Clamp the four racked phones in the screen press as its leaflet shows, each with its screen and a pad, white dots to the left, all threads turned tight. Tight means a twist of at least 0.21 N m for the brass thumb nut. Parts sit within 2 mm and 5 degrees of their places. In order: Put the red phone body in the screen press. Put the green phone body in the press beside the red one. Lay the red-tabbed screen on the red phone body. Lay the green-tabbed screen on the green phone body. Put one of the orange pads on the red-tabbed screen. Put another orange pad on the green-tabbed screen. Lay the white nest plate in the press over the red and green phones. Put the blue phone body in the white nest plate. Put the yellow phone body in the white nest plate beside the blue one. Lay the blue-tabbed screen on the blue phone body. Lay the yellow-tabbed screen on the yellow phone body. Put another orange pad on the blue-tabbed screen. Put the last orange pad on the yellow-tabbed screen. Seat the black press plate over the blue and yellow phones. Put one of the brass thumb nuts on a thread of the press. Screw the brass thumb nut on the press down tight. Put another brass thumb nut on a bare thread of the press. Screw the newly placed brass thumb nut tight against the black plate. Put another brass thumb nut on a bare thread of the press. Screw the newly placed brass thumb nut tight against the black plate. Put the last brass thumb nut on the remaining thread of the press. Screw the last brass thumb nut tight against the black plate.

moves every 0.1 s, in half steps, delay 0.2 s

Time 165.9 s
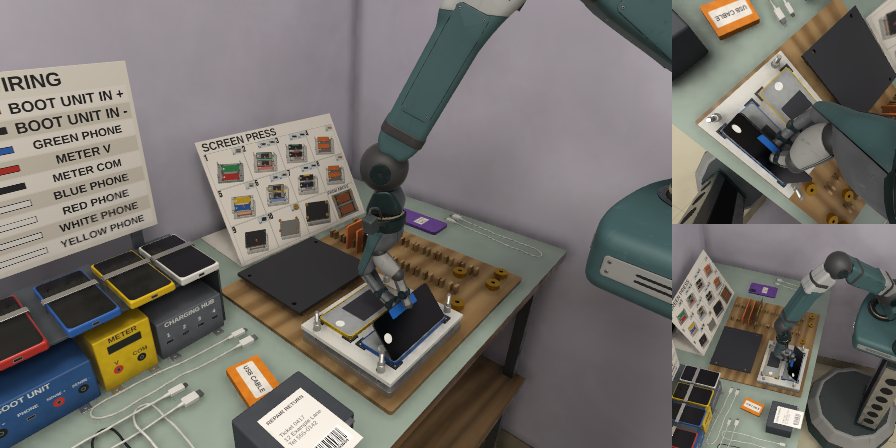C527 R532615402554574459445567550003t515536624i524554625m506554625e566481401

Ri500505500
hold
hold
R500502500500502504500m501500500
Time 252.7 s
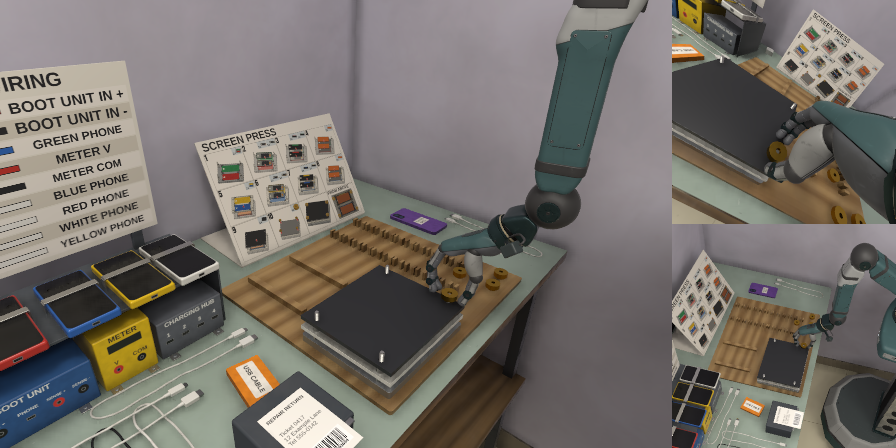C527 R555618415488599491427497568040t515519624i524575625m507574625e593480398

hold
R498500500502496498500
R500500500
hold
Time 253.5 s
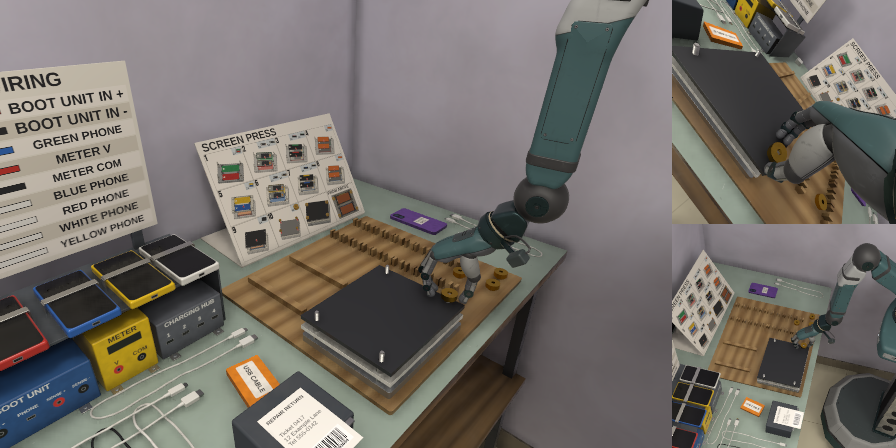C527 R554618414501600502412500548040t515519624i524575625m507574625e593478396

R464500506t501506499
R471500518t500509499
R480500527500504502500t497510499
R492500533500506502500t495509499
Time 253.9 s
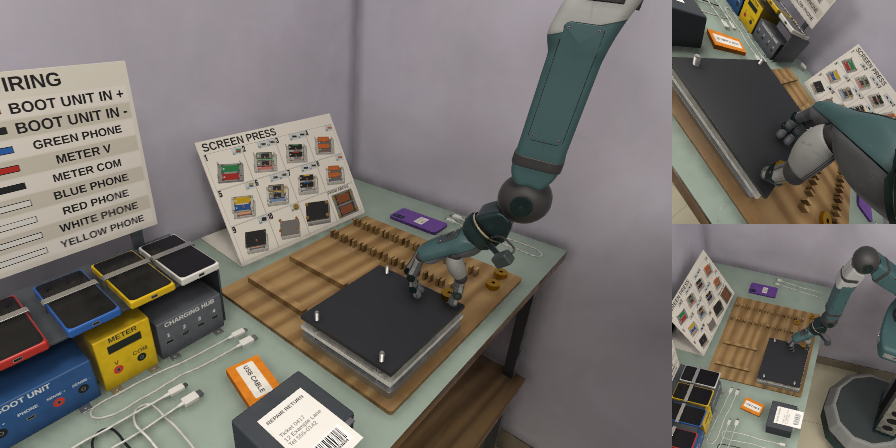C527 R547618414501600502411500545047t518512625i524575625m507574625e591479394

R506500532500506500500t492506499
R520500527500506500500t492501500
R527500518500506500500t493498500
R532502506500504500500t495496501
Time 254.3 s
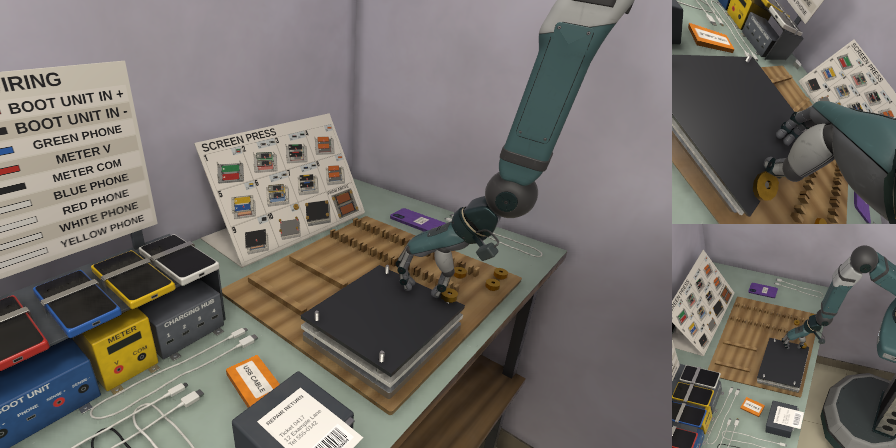C527 R545618420501600502412500548034t518525623i524575625m507574625e591480397

R530502494500502500500t498495501
R527502484500500500500t500493501
R516500477500496500500t502494501
R508500469500494500500t504493501
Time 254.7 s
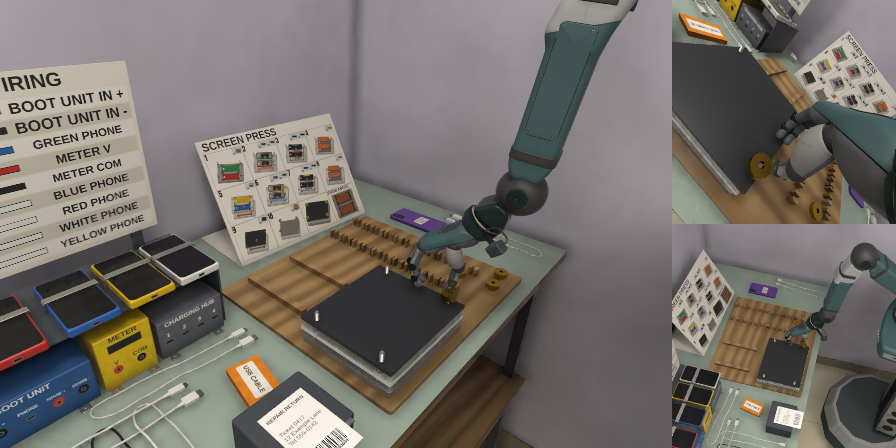C527 R551618421501600502414500551035t510524624i524575625m507574625e593479399

R496500468500492500500t506495501
R484502471500492500500t508498500
R473502482500494500500t509501500
R468500494498496500500t508504500
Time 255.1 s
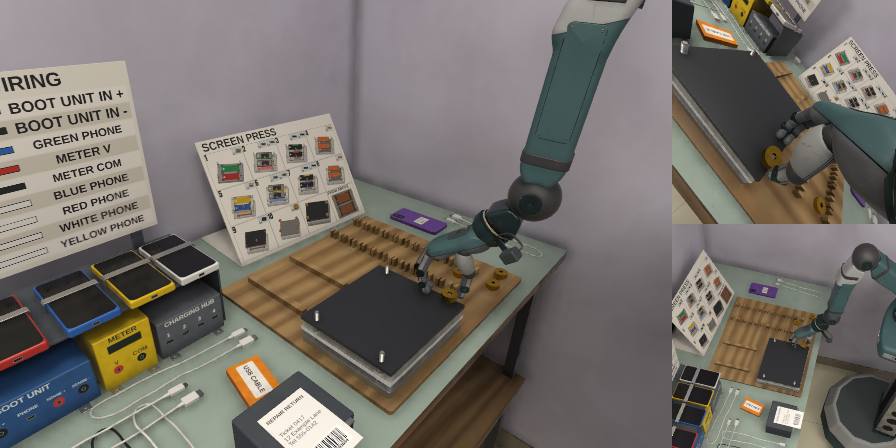C527 R553618416501600502412500548044t509516624i524575625m507574625e592479396

R466500504t506507500
R471500516t503509500
R482500525500504502500t500510499
R492498533500506502500t497509499
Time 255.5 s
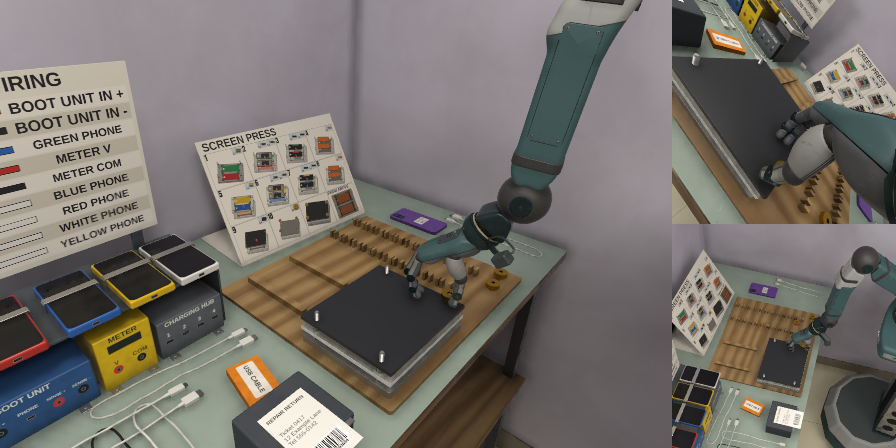C527 R547618414501600502411500545047t519512625i524575625m507574625e591480394

R504498534500508500500t495507499
R518500529500506500500t493503500
R527502518500506500500t492499500
R532502506500504500500t492496501
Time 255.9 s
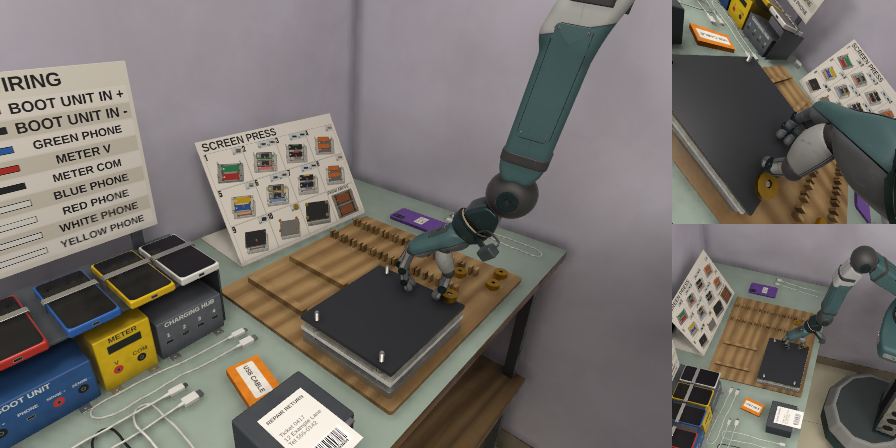C527 R545618419501600502412500548035t522524624i524575625m507574625e591480397

R532502494t493493501
R527502482t496490501
R518502475500496500500t499489501
R508502469500494500500t502489501
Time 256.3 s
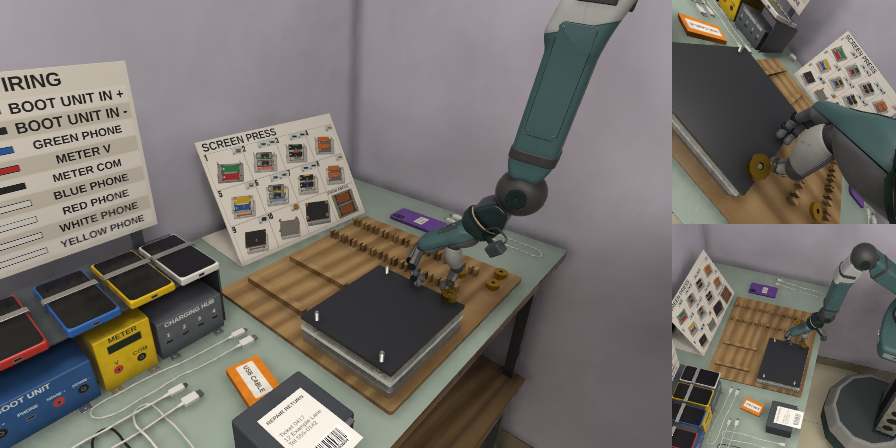C527 R551618421501600502414500551031t512528623i524575625m507574625e593480399

R496500468500492500500t506492501
R484500471500492500500t508496501
R473500482500494500500t508500501
R467502492500496500500t507503501
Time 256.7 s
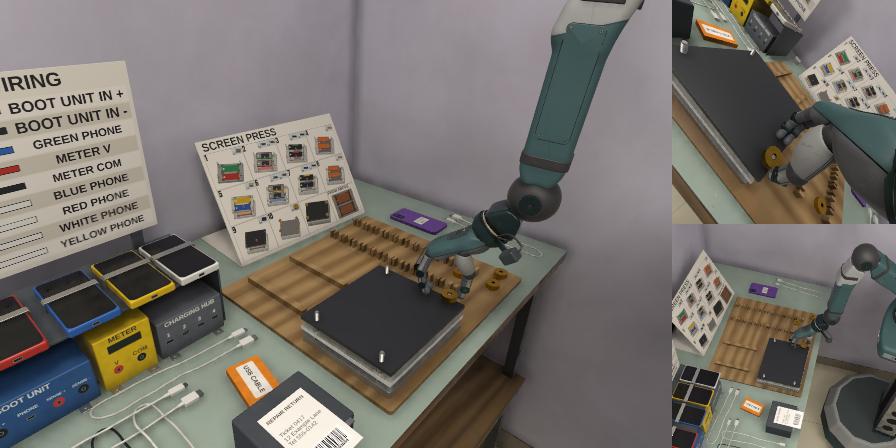C527 R553618416501600502412500548044t508515624i524575625m507574625e592479396

R468502504t506506500
R471500518t503509500
R482500527500504500500t501511499
R492500533500506500500t497511499
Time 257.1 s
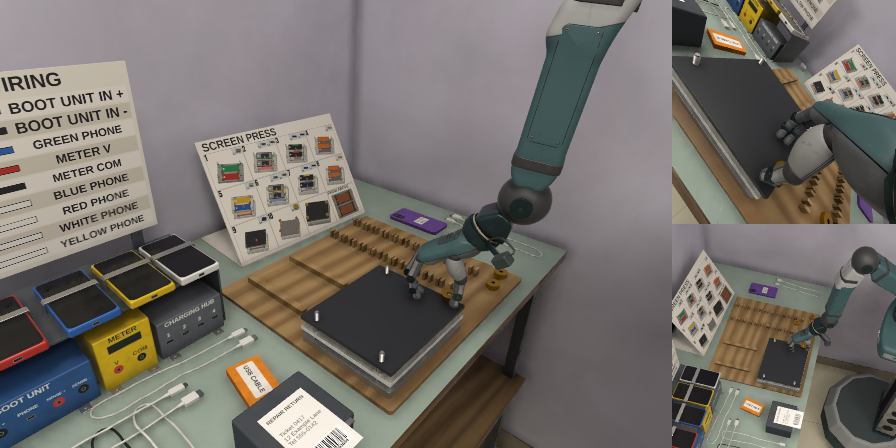C527 R547619414501600502411500545049t518510625i524575625m507574625e590480395

R504500534500508500500t495509499
R516500527500508500500t493504500
R527500516500506500500t491499500
R532500506502504500500t490496500
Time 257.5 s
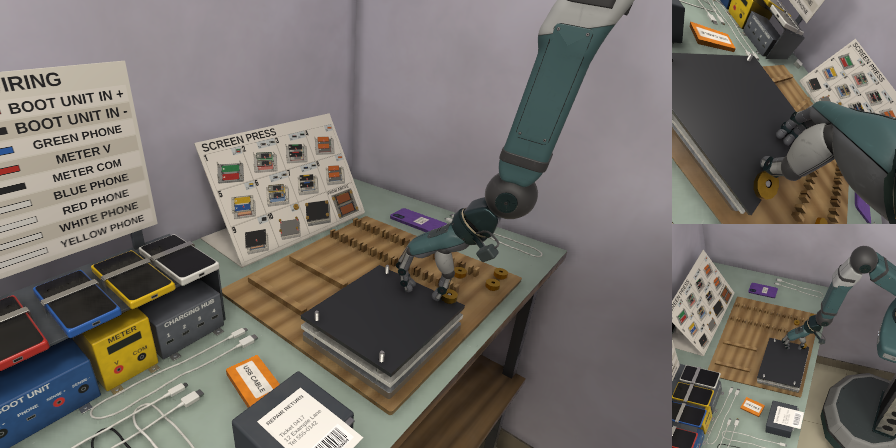C527 R545619419501600502412500548035t523524624i524575625m507574625e591481397

R532502494t492493501
R527502482500500500500t495490501
R518502473500496500500t498489501
R508502467500494500500t501490501
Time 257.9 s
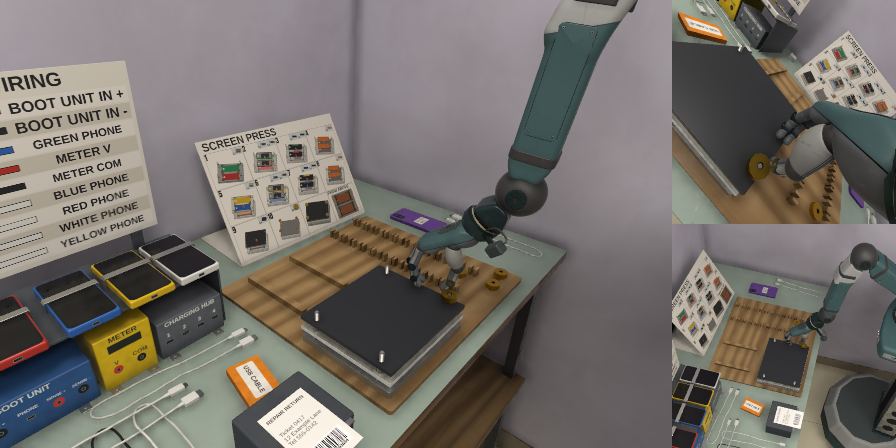C527 R551618422501600502414500551031t512528623i524575625m507574625e593480399

R494502468500492500500t504492501
R482502473500492500500t507496501
R475500482500494500500t509500501
R469500492500496500500t508504501
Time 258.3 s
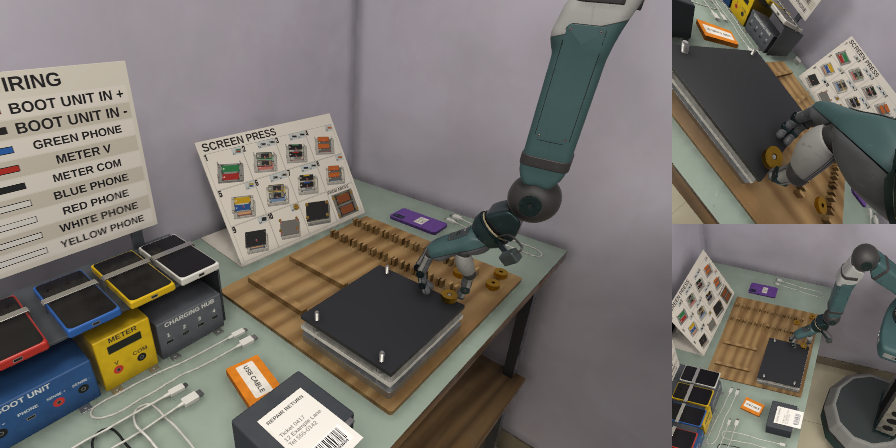C527 R553619416501600502412500548044t507515624i524575625m507574625e592479397

R468500504t507507500
R471500518t504509500
R480500527500504500500t501511499
R490500533500506502500t497511499
